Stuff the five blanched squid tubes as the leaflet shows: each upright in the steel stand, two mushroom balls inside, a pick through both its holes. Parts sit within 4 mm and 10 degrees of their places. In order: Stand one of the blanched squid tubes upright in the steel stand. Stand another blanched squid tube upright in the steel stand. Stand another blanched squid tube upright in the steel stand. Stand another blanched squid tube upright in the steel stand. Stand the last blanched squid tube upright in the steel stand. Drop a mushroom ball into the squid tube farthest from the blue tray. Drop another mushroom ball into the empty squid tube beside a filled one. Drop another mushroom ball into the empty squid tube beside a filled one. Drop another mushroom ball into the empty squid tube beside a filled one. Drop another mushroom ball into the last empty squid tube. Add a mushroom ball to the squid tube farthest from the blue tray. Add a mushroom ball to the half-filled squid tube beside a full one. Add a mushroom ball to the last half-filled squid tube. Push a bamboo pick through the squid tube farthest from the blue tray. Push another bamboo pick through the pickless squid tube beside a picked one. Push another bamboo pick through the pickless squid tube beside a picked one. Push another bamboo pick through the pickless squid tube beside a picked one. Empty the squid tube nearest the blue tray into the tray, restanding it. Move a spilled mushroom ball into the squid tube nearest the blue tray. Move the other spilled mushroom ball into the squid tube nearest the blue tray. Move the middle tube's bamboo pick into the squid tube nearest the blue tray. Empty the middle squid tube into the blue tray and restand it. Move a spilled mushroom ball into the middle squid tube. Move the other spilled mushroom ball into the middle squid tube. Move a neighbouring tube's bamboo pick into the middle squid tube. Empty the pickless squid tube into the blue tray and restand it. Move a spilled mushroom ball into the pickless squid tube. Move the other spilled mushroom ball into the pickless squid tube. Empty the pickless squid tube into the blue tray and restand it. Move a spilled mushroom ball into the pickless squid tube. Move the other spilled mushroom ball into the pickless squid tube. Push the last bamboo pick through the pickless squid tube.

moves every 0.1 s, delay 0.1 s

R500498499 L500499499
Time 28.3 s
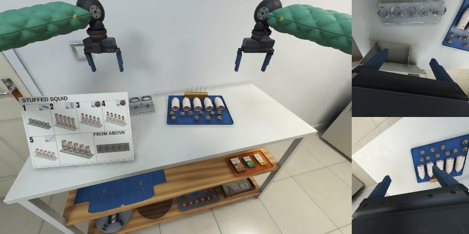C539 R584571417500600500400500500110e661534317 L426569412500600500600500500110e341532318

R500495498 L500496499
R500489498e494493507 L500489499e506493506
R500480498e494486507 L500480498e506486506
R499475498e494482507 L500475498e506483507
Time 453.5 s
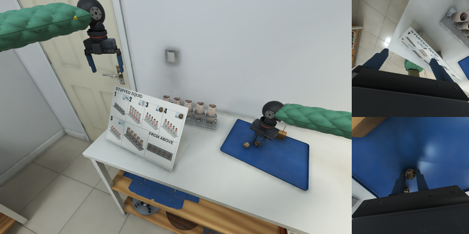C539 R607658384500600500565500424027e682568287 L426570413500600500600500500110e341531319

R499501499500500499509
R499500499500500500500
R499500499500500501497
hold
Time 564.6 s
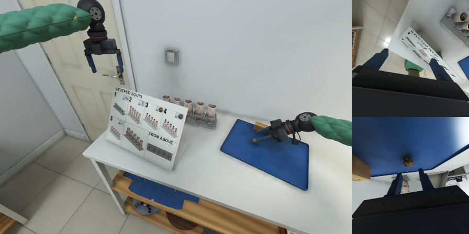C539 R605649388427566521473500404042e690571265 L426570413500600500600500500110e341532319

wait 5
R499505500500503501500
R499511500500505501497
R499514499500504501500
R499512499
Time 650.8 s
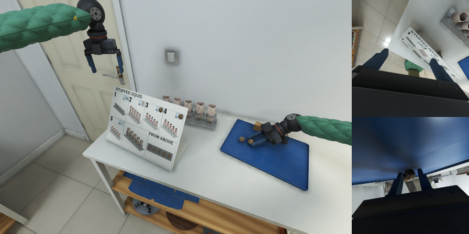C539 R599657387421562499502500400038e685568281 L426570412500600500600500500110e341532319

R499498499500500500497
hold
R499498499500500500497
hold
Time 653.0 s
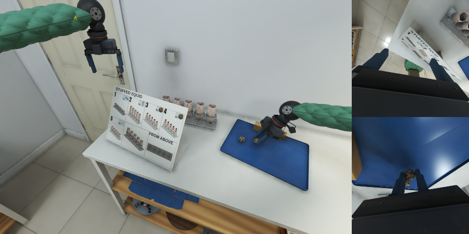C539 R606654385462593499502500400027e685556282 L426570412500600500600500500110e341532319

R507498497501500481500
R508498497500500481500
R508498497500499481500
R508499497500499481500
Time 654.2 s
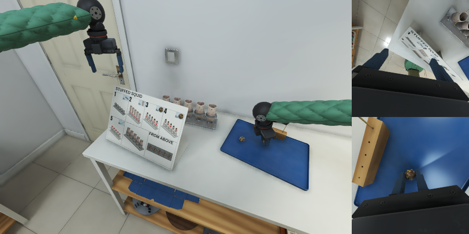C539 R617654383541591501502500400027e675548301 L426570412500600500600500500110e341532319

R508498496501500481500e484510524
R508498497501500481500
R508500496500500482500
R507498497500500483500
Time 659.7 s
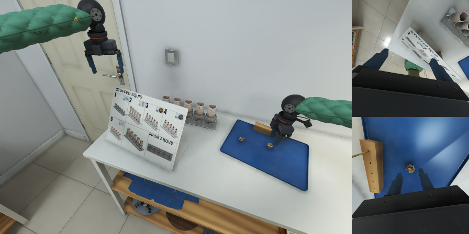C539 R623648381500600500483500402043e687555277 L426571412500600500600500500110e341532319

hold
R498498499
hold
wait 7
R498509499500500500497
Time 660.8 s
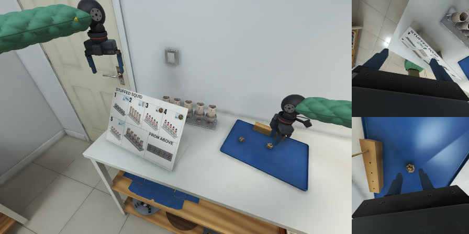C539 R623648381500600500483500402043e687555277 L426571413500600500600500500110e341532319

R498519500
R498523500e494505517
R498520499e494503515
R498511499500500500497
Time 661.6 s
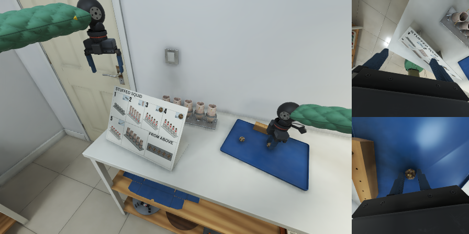C539 R623657381500600500483500402034e686556280 L426570412500600500600500500110e341532319

hold
R499498500500500500497
hold
R499498499500500500497
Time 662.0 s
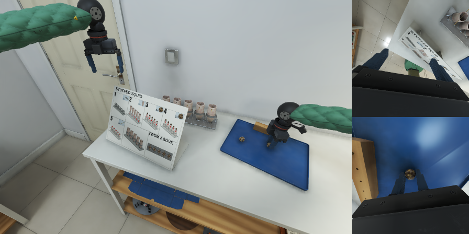C539 R623657381500600500483500402028e686556280 L426570413500600500600500500110e341532319

hold
hold
hold
R499501499
R499503499
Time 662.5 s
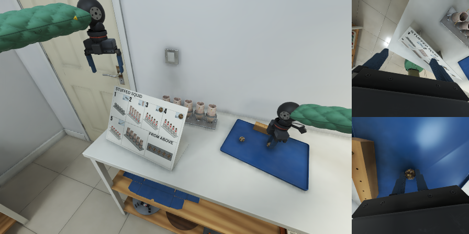C539 R623657381500600500483500402026e686556280 L426570412500600500600500500110e341532319

R499503499500500499496
R499502499500500499509
hold
R499501499500500500497
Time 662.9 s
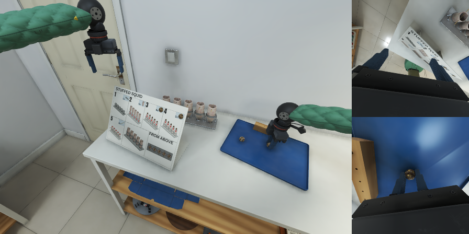C539 R623658381500600500483500402025e686556281 L426570413500600500600500500110e341532319

hold
R500500498
R500500498500500500509
hold
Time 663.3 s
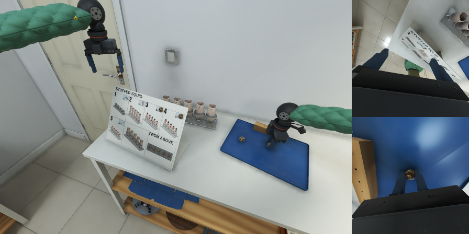C539 R623658381500600500483500402025e686556281 L426570413500600500600500500110e341532319

R499500499500500500497
R499500499500500500509
hold
hold
R499487499
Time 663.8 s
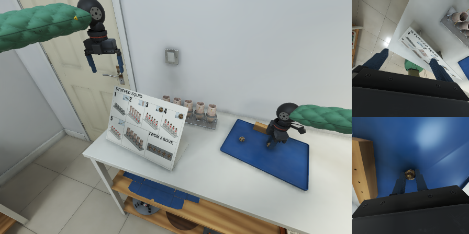C539 R623658381500600500483500402026e686556281 L426570413500600500600500500110e341532319

R498474499
R493463502
R485460506500498500500
R472464514500495500500e488487527
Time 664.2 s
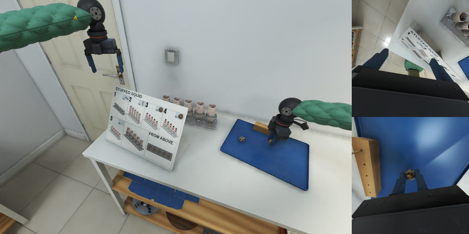C539 R622650381500600500483500402026e686555279 L426570412500600500600500500110e341532319

R461473520500492500500
R455478525500488500500
R454480525500484500500
R454481523500482500500e473491546
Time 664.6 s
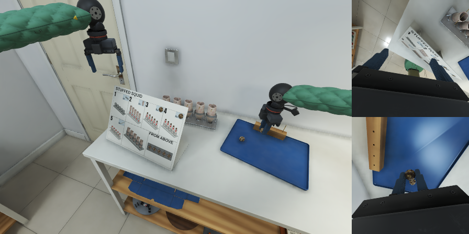C539 R608638390500600500494500400026e681550291 L426570413500600500600500500110e341532319

R455480522501482500500e471490545
R455481522501483500500e470492543
R454483523500483500500e467494544
R453484524500483500500
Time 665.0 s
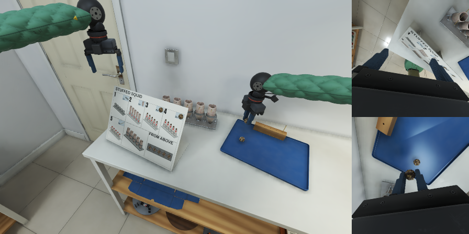C539 R589630399500600500520500402026e671546306 L426570412500600500600500500110e341531318

R453484525500483500500
R454487524501483500500
R454487524501482500500e460498540
R454487523500482500500e458497539
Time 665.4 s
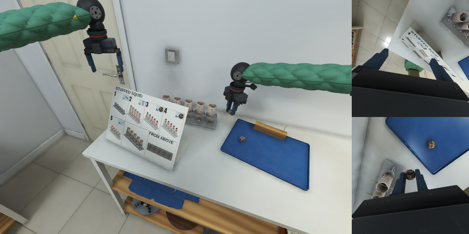C539 R569624410500600500544500410026e658543322 L426570412500600500600500500110e342531318

R454487524500483500500e455496538
R454490524501483500500
R453490524501483500500
R453491524501483500500e452505533
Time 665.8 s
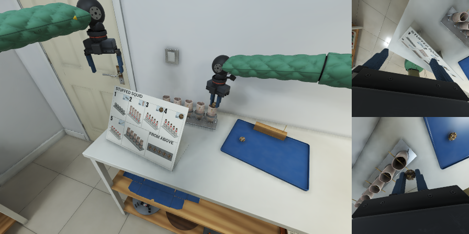C539 R553621419501600500563499422026e642541336 L426570412500600500600500500110e341532318

R454492525500482501500e449504532
R455493525500482500500e447505530
R454494524501483500500e446508528
R454495524501484500500e447509524
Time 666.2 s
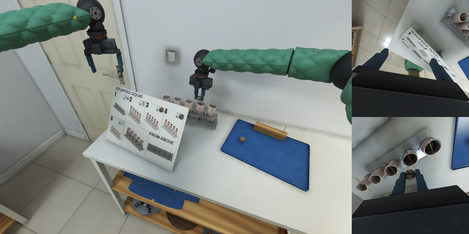C539 R530618432501600499583499444026e623541347 L426570412500600500600500500110e342532318

R454495525501484501500e443510524
R454497524501488501500e441510522
R458500522501493500500
R473510514501496500500
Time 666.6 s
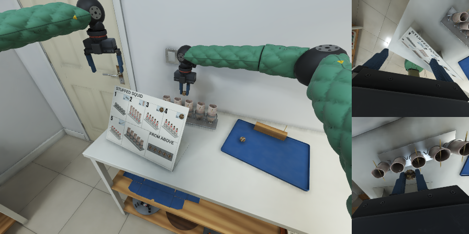C539 R513616441500600500592500462026e603542356 L426570412500600500600500500110e342531318

R491521505
R502521500
R502514499
R501506499
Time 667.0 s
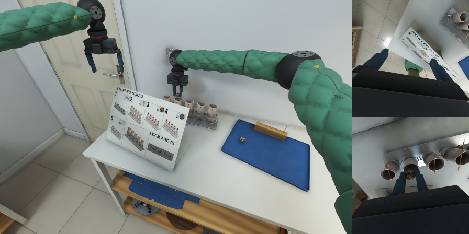C539 R504622446500600500594500466026e596548359 L427571411500600500600500500110e343531318

R500504498
R500503498
R501503498
hold
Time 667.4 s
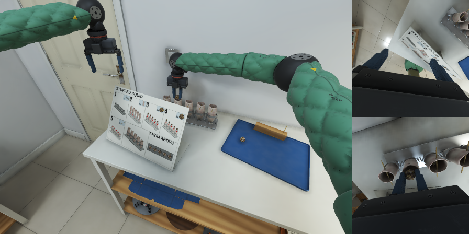C539 R503626446500600500594500466026e595549359 L426570411500600500600500500110e342531317

R502499499
hold
hold
hold
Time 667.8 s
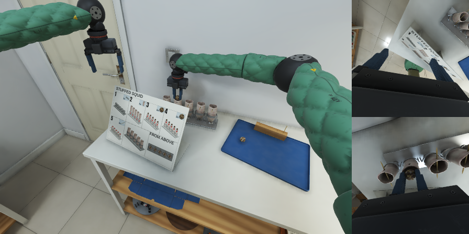C539 R503627446500600500594500466026e595550359 L427570412500600500600500500110e342531318

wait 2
R502498499
R503499498
Re489503503
hold
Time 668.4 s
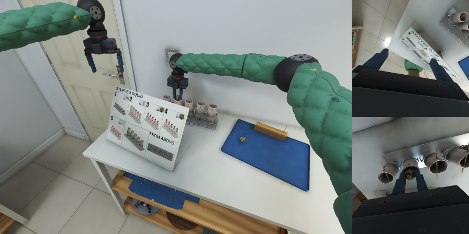C539 R504627446500600500594500466026e595550359 L427570412500600500600500500110e342531318

hold
hold
R501498499
hold
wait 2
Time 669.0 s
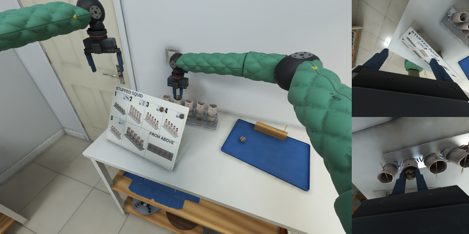C539 R504626446500600500594500466026e595548359 L427570412500600500600500500110e342531318

hold
R501498499500500500510
hold
hold
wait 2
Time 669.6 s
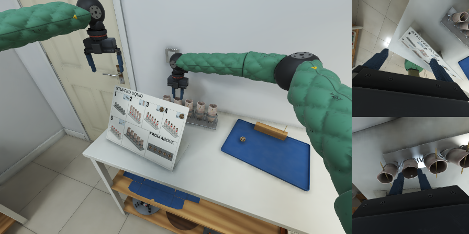C539 R504626446500600500594500466036e595548359 L427570412500600500600500500110e342531318

hold
R501494497
R500485495
R497480489
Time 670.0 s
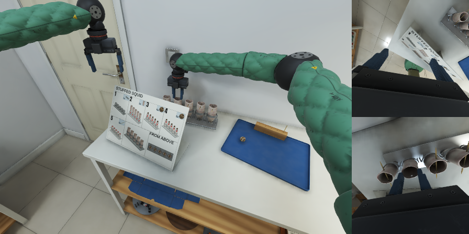C539 R504626446500600500594500466036e595548359 L427570412500600500600500500110e342531317

R494484480
R493490474
R493493475
R494495480e496500501
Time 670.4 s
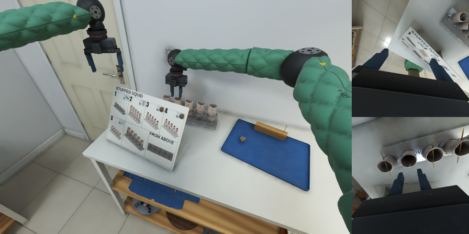C539 R501620439500600501594500466036e598544358 L426570411500600500600500500110e342531318

R497497489
R500498495
hold
hold
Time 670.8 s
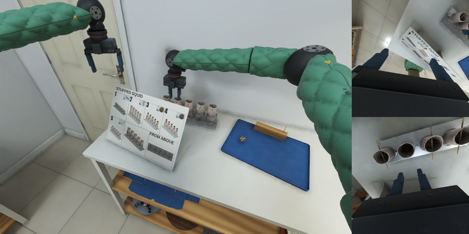C539 R499619434500600500594500466036e600543357 L426570412500600500600500500110e342531318

R501498499
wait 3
R501498499
hold
hold
R512495493500502501500
R523492487500505502500
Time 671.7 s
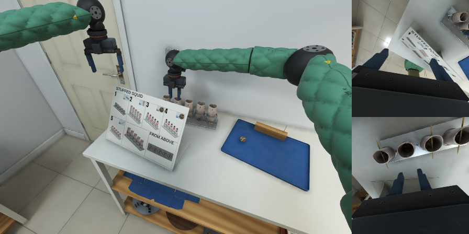C539 R499619434500600500594500466036e600543357 L426570412500600500600500500110e342531318

R531491484500510504500
R532492483499515506500e531504489
R530494485499518507500e530503488
R526495486499519507503e528506488
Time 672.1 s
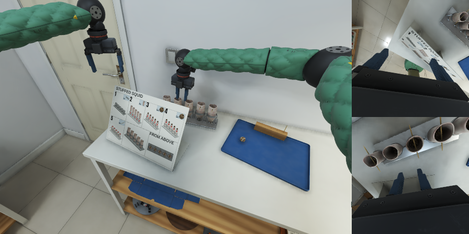C539 R508617429496600500590503457036e614542352 L427570412500600500600500500110e342531318

R524497486499518507500
R524498486499518507500
R525499487499518507500
R526500487500518507500
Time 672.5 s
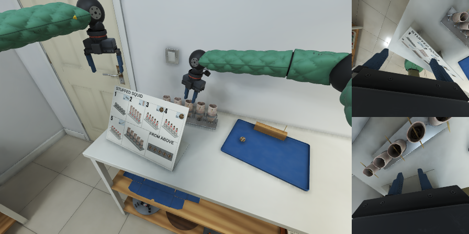C539 R519615424486599502575511434039e629543345 L426570412500600500600500500110e342531318

R526500487500518507500e527507483
R525500487499518507500
R524501488499518507500
R525504487499518507500
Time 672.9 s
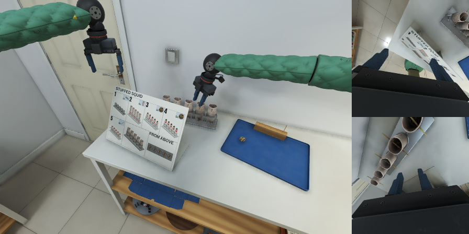C539 R530616418477597507550518415039e642545336 L426570412500600500600500500110e341531318

R525505487499518507500
R525505488500518507500
R525506488500518507500e523508479
R524506488499518507500e519507481
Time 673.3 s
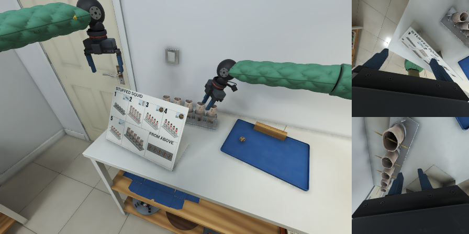C539 R540618413470594513524521405039e655549326 L426570412500600500600500500110e342532318

R523506488499518507500e518507481
R523508488499518507500
R524507489500518507500
R524511489500517506503
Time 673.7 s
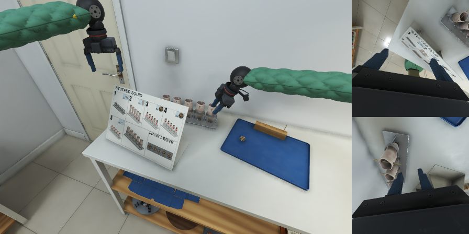C539 R550621409465591521495521402039e665550315 L426569412500600500600500500110e342531318

R524510489500518507500
R522511489499518507500
R522511489499518507500
R522512490500518507500
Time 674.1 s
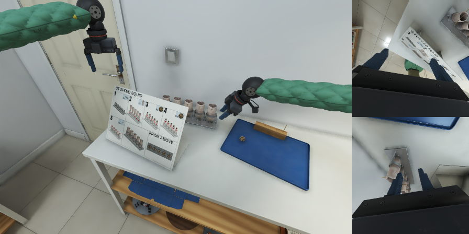C539 R560626405462588530468519407042e673554304 L426569412500600500600500500110e341531318

R523513489500518507500e511506482
R522512490500518506500e510507482
R521512490499518506500e509508484
R521514489499518507500
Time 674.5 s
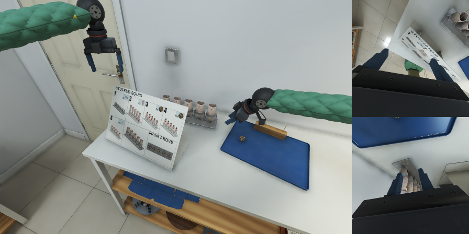C539 R570632401463584540443514419042e680558294 L426570412500600500600500500110e341531319

R522515490500518507500
R521514490500518507500
R523518489500518506500
R525520488500517506500
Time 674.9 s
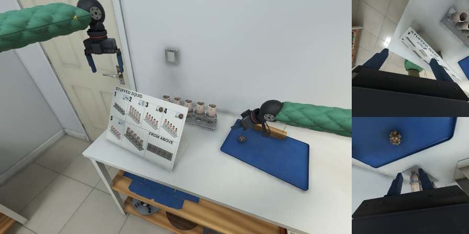C539 R579639397467581549423506437042e684562284 L426570412500600500600500500110e341532319

R524520488500512505500
R520516489500507503500
R511509493
R503503497
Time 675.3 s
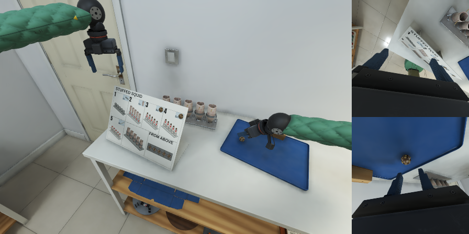C539 R589648393471579554412500452042e688565275 L426570413500600500600500500110e341532319

hold
hold
hold
hold
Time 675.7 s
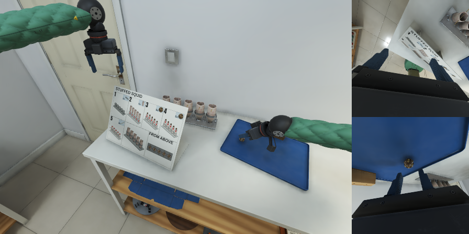C539 R590649392471579554412500453042e688565274 L426570413500600500600500500110e341532319

R498497499
hold
hold
hold
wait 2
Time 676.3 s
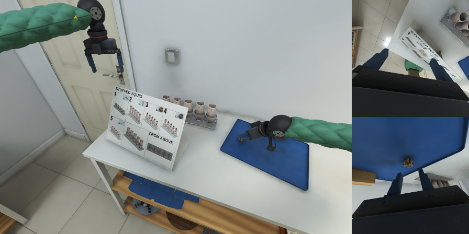C539 R590649393471579554412500453042e688565274 L426570413500600500600500500110e341532319

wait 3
R499503499501496501500
R498509499503492501497
R499513499503492501500
R499514499503493502500
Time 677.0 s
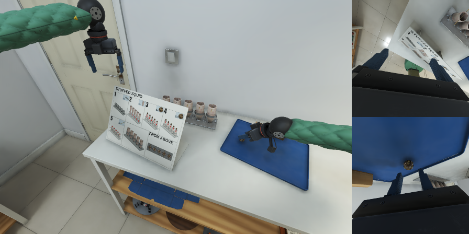C539 R590651393466577554415500447041e688566274 L426570413500600500600500500110e341532319

R500513499502496501497e496501510
R499510499e495502512
R499505499
R499503499
